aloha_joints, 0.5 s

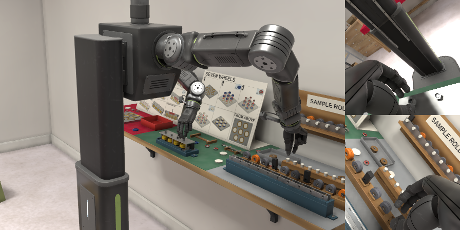R joints -19 101 -22 119 42 -17 48, 401 -380 151, 0 0 -100, 96 29 0, 16, tips 12 25 104, 20 54 105, 5 54 106, -8 33 55, -18 33 50. L joints 85 33 -127 99 122 -57 -112, 345 129 80, 1 0 -100, 92 40 1, 18, tips 13 -24 104, 20 -54 105, 5 -54 105, -8 -34 54, -18 -33 48. Torso joints 824. Base. Camera -706 -1219 640, 57 78 -27, 81 -59 1
[1.486, 0.583, -2.218, 1.728, 2.133, -1.003, -1.952, 0.22, 0.013, -0.024, 0.104, 0.020, -0.054, 0.105, 0.005, -0.054, 0.105, -0.008, -0.034, 0.054, -0.018, -0.033, 0.048, -0.325, 1.770, -0.379, 2.080, 0.737, -0.289, 0.841, 0.20, 0.012, 0.025, 0.104, 0.020, 0.054, 0.105, 0.005, 0.054, 0.106, -0.008, 0.033, 0.055, -0.018, 0.033, 0.050, 0.824, 0.000, 0.000, 0.000]

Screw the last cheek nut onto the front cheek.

[1.451, 0.900, -2.259, 2.022, 1.583, -0.339, -0.688, 0.22, 0.013, -0.024, 0.104, 0.020, -0.054, 0.105, 0.005, -0.054, 0.105, -0.008, -0.034, 0.055, -0.018, -0.033, 0.049, -0.332, 1.766, -0.372, 2.077, 0.738, -0.290, 0.837, 0.20, 0.012, 0.025, 0.104, 0.020, 0.054, 0.105, 0.005, 0.054, 0.106, -0.008, 0.033, 0.055, -0.018, 0.033, 0.050, 0.825, 0.000, 0.000, 0.000]
